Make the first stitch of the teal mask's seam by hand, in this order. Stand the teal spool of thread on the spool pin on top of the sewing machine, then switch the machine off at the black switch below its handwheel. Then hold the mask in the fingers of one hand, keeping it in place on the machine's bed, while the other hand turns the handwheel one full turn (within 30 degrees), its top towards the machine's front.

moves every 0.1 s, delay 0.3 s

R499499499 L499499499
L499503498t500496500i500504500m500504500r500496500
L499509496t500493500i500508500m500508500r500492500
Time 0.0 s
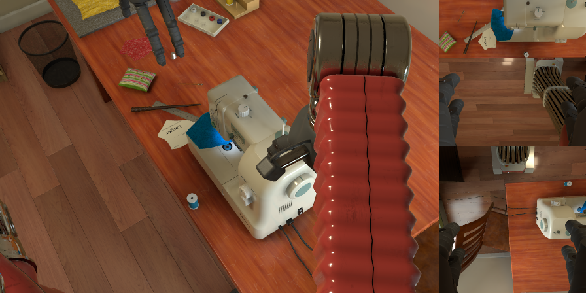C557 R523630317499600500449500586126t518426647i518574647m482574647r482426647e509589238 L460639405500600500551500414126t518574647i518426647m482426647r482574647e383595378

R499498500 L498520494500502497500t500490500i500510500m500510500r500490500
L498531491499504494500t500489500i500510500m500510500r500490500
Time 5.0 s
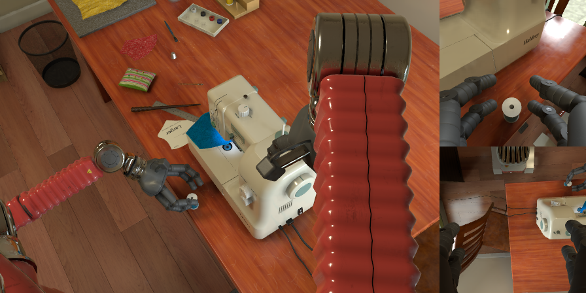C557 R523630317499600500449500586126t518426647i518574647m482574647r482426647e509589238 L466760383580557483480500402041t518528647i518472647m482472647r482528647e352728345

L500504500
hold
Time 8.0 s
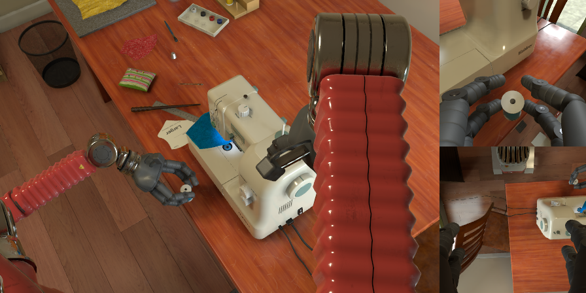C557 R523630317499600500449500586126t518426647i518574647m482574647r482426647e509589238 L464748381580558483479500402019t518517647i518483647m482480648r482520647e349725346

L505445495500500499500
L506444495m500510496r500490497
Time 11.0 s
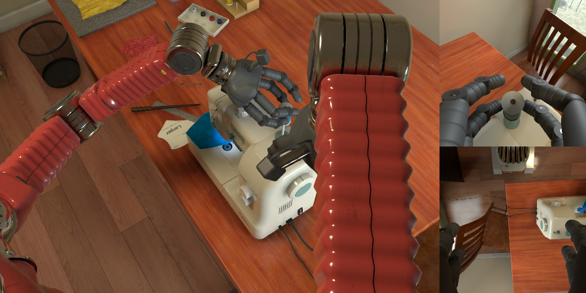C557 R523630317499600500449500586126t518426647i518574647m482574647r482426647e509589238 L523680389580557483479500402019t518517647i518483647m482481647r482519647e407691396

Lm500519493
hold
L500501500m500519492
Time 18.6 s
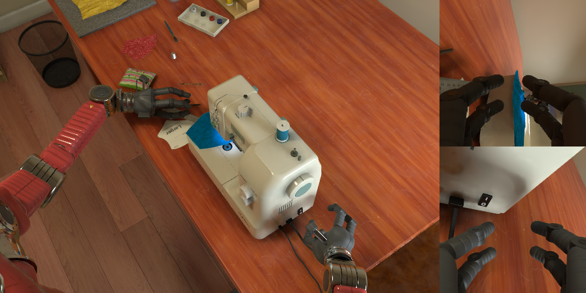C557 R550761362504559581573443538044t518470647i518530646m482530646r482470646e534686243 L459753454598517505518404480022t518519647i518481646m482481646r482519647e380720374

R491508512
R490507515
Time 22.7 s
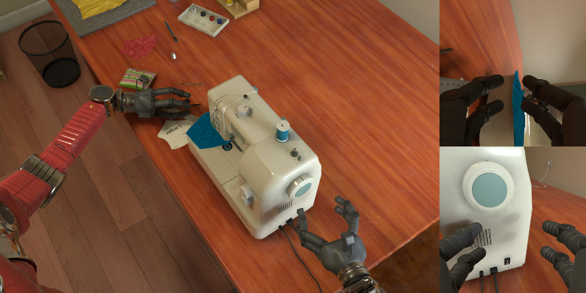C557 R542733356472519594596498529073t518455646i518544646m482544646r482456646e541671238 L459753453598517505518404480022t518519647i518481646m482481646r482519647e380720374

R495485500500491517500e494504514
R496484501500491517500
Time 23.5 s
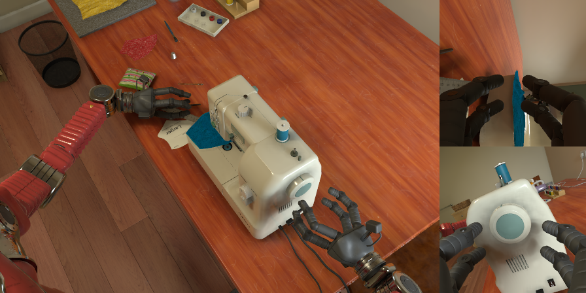C557 R538722355446502584578539549073t518455646i518544646m482544646r482456646e537673247 L459753454598517505518404480022t518519647i518481646m482481646r482519647e380721374

R493499510t500503500i500496500m500496500r500504500 L509501496
R488499517t500509500i500488500m500488500r500512500 L516504493
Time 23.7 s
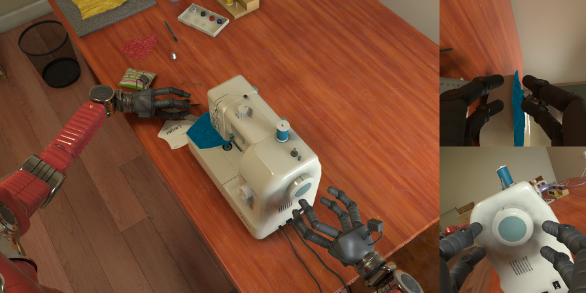C557 R538721355445500584576541550073t518455646i518544646m482544646r482456646e536673248 L459753454598517505518404480022t518519647i518481646m482481646r482519647e380721374

R487498520t500502500i500498500m500498500r500502500 L521505492
R488498517i500502500m500502500r500498500 L520504490
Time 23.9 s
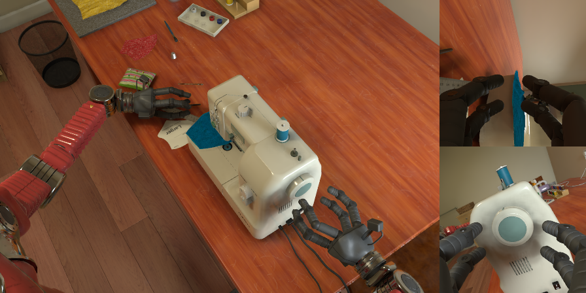C557 R537721357445500584576541550072t518456646i518544646m482544646r482456646e536674249 L460754453598517505518404480022t518519647i518481646m482481646r482519647e381721374

R491498512t500501500i500499500m500499500r500501500 L515501491t500498500i500501500m500501500r500498500
R495499506t500506500i500495500m500495500r500505500 L510500492t500495500i500505500m500505500r500495500
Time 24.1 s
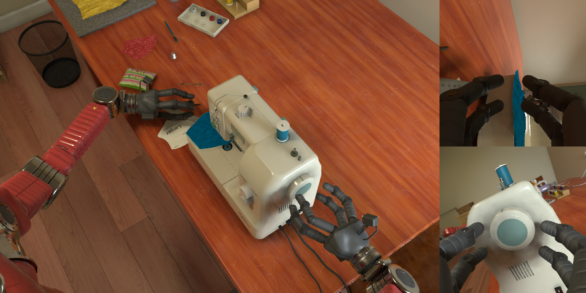C557 R535721359445500584576541550066t518459646i518540646m482540646r482460646e535674251 L463754452598517505518404480022t518519647i518481646m482481646r482519647e382722373

Rt500510500i500491500m500491500r500509500 L508499493t500495500r500495500
Rt500505500i500495500m500495500r500505500 L504499496t500495500i500505500m500505500r500495500
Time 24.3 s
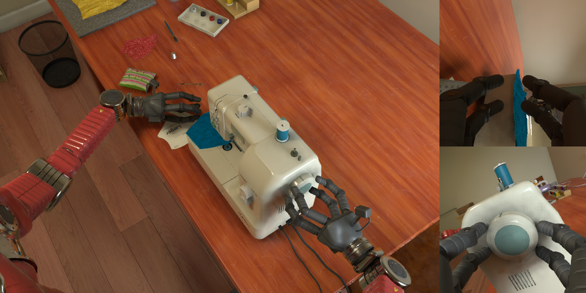C557 R532721364445500584576541550065t518459646i518540646m482540646r482460646e533675254 L468756450598517505518404480022t518519647i518481646m482481646r482519647e384723372

Rt500501500i500499500m500499500r500502500 Lt500495500i500505500m500505500r500495500
Rt500512497i500482496m500482496r500518496 Lt500495500i500505500m500505500r500495500
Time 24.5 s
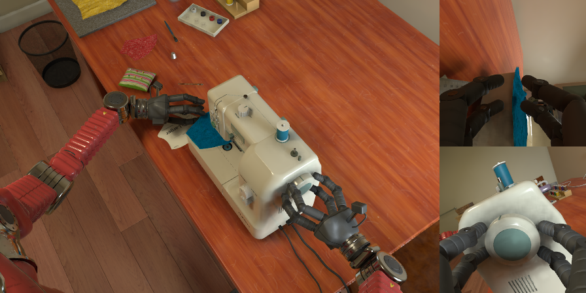C557 R531721365445500584576540550060t518462646i518538646m482538646r482462646e532675255 L470756449598517505518404480019t518517647i518482647m482482646r482517647e384724371

Rt500524493i500466489m500465489r500535489 Lt500495500i500505500m500505500r500494500
Rt500533489i500456482m500455482r500545482 Lt500495500i500505500m500505500r500494500
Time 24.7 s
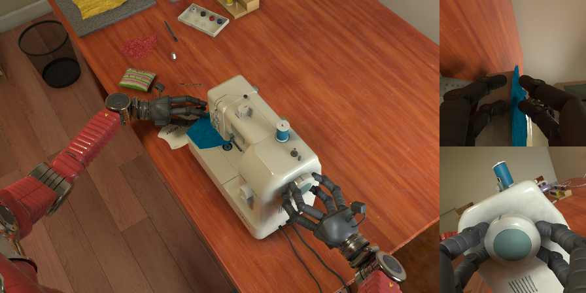C557 R531721365445500584576541550055t518464647i518536647m482536647r482464647e532675255 L471756448598517505518404480013t518514647i518485647m482486646r482514647e384724371

Rm500457482 Lt500495500i500505500m500505500r500494500
Lt500495500i500505500m500505500r500494500
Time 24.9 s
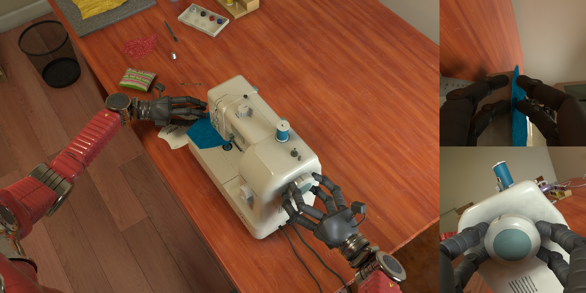C557 R531721365445500584577541550054t518464646i518535646m482535646r482464646e532675255 L471756448598517505518404480007t518510647i518488647m482488647r482512647e384724371

Lt500495500i500506500m500506500r500493499
Lt500494499i500507499m500507499
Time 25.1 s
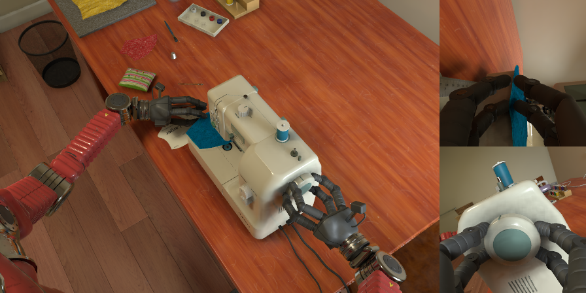C557 R531721365445500584577540550051t519466646i518533646m482533646r482466646e532675255 L471756448598517505518404480000t518507647i518491647m482491647r482508647e384724371

Lt500495499i500508499m500508499r500495498
R500499499 L500499499t500490495i500515493m500515493r500483492
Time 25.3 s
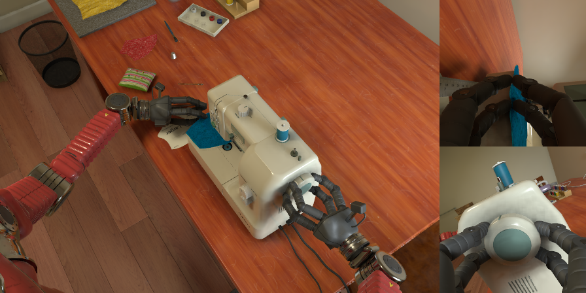C557 R531721365445500584577540550051t519466646i518533646m482534646r482466646e532675255 L471756448598517505518404480000t518505647i518492648m482492648r482507648e384724371

Lt500479489i500529483m500529483r500469482
Lt500470480i500541469m500541469r500456468
L500499499t500468478i500543466m500544465r500453464
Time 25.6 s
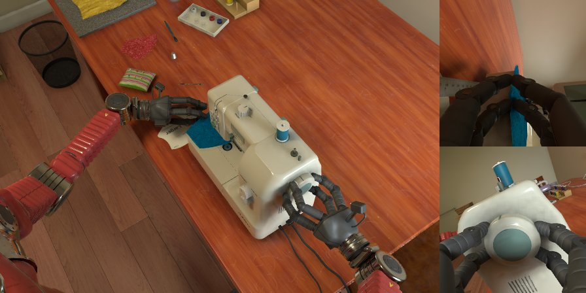C557 R531721365445500584577540550051t519466646i518533646m482534646r482466646e532675255 L471756448598517505518404480000t518505648i518493649m482493649r482508649e384724371

Li500543466
Lm500544466
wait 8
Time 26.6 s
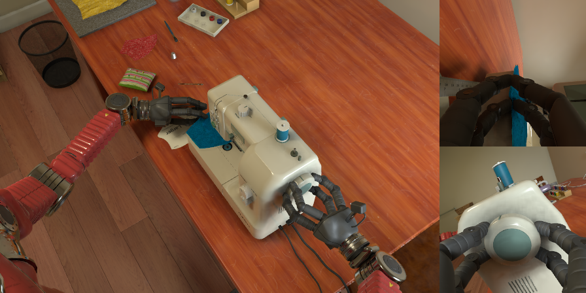C557 R531721365445500584577540550051t519466646i518533646m482534646r482466646e532676255 L471756448598517505518404480000t518503647i518494648m482493648r482507649e384724371

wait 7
R501499499504500494500
R500499499509500487500
R500499499515500478500
R500499499519500471500
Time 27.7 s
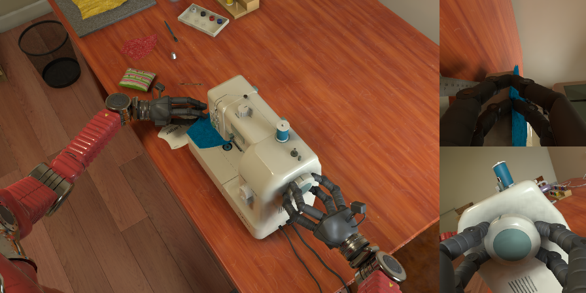C557 R531721365445500584577540550051t519466646i518533646m482533646r482466646e532676255 L471756448598517505518404480000t518503647i518494648m482493648r482507649e384724371

R500499499524500463500
R500499499527500457500
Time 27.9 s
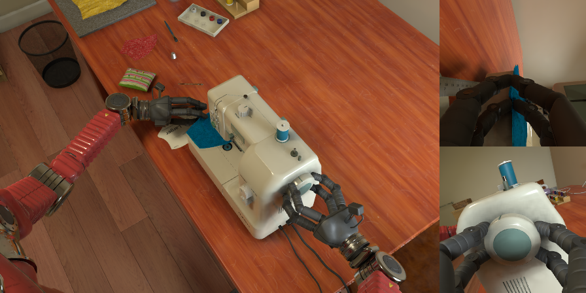C557 R531721365445500584581527553051t519466646i518533646m482533646r482466646e532676254 L471756448598517505518404480000t518503647i518494648m482493648r482507649e384724371

R501499499530500454500
R501499499530500454500
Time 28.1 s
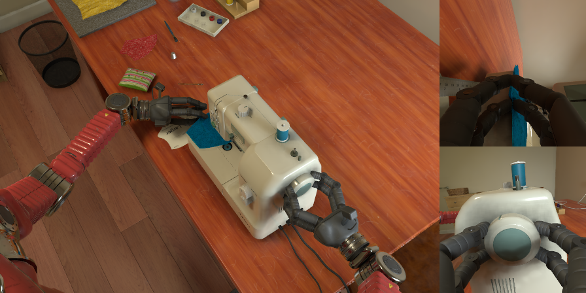C557 R531721365445500584584501555051t519466646i518533646m482533646r482466646e533677254 L471756448598517505518404480000t518503647i518494648m482493648r482507649e384724371

R501500499530500454500
R501499499530500454500
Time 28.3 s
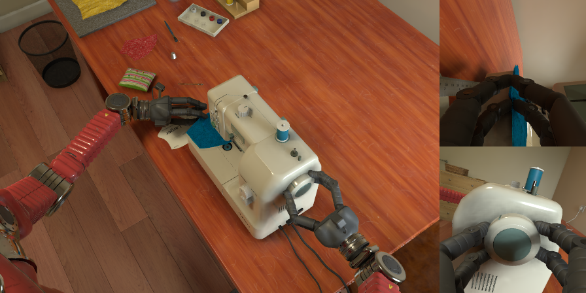C557 R531721365445500584578463551051t519466646i518533646m482533646r482466646e533678252 L471756448598517505518404480000t518503647i518494648m482493648r482507648e384724371

R501499499530500454500
R501499499530500454500
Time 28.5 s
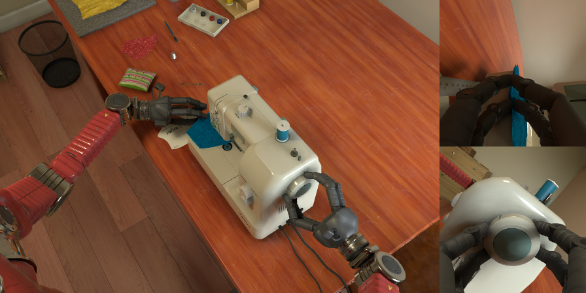C557 R531721365445500584561431540051t519466646i518533646m482533646r482466646e533680251 L471756448598517505518404480000t518503647i518494648m482493648r482507649e384724371

R501499499530500454500i501458483m501457483r501543483
R501499499530500454500i501458483m501457483r501543483e498506498
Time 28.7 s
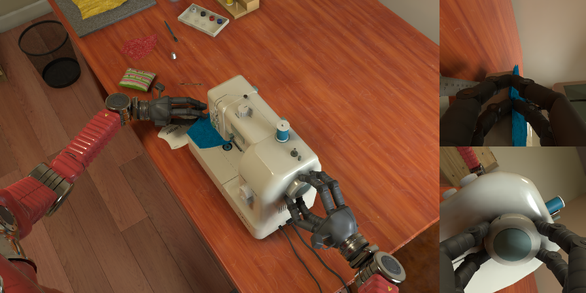C557 R531721365445500584534409522051t519466646i518533646m482533646r482466646e533682250 L471756448598517505518404480000t518503647i518494648m482493648r482507649e384724371

R501499500530500454500i501458483m501457483r501543483
R501499500530500453500t499530489i501457482m501457482r501542483
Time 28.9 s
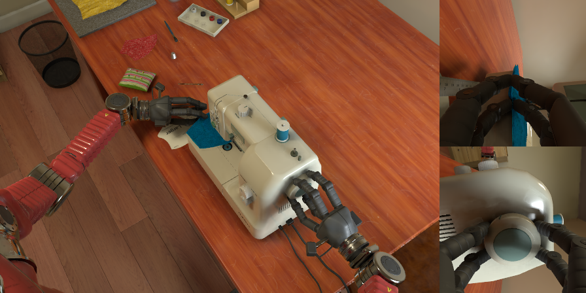C557 R531721365445500584502400502051t519466646i518533646m482534646r482466646e533684249 L471756448598517505518404480000t518503647i518494648m482493648r482507648e384724371

R501499499530500454500i501457482m501457482r501542483
R501499500530499455500i501457482m501457482r501542483
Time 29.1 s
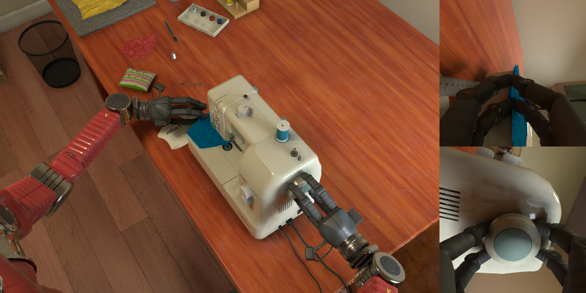C557 R531721365446500584470407481051t519467646i518533646m482534646r482466646e533685248 L471756448598517505518404480000t518503647i518494648m482493648r482507648e384724371

R501498500530499454500i501457482m501457482r501542483
R501498499529500454500t499529490i501457482m501457482r501542483e499506498
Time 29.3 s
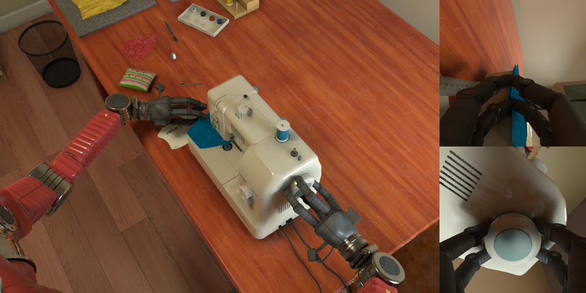C557 R531721365446500584437434460051t519467646i518534646m482534646r482466646e532687247 L471756448598517505518404480000t518503647i518494648m482493648r482507648e384724371

R501498499530500454500i501457482m501457482r501542483
R501498499530499454500i502457482m502457482r502542483
